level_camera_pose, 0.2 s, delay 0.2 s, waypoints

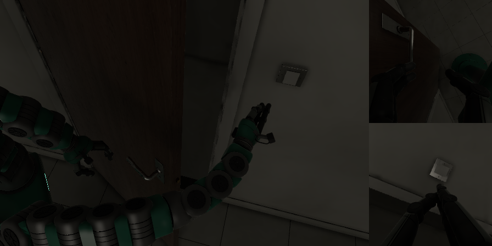R 258 828 623, 46 -4 89, 42 89 -18, 0, tips 0 17 141, 12 21 157, -12 20 157. L -257 1002 503, 40 92 3, -67 31 -67, 59, tips 0 39 145, 12 -37 146, -12 -37 147. Camera 2098, 2 83 56, 100 -2 0
R564707406546496589542589482000t500500500i500500500m500500500 L436750376540592503433531433059t500500500i500500500m500500500

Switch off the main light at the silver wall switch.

done
